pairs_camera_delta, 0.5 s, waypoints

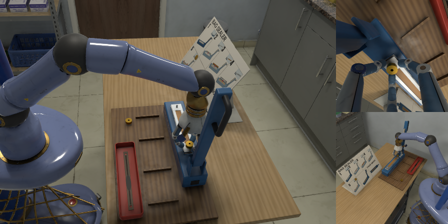R 70 106 936, -7 72 69, -53 -61 59, 32, tips 0 -24 146, 21 12 146, -21 12 146. Base. Camera 818, 7 -73 -68

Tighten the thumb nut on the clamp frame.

position x=+0 y=+0 z=+0 rotation rx=-0.2 ry=+2.6 rz=+2.5 grip=-11 thumb thumb_x=+0 thumb_y=+5 thumb_z=+0 index index_x=-7 index_y=-4 index_z=+0 middle middle_x=+1 middle_y=-1 middle_z=+0 | base forward=+0 left=+0 turn_left=+0.0
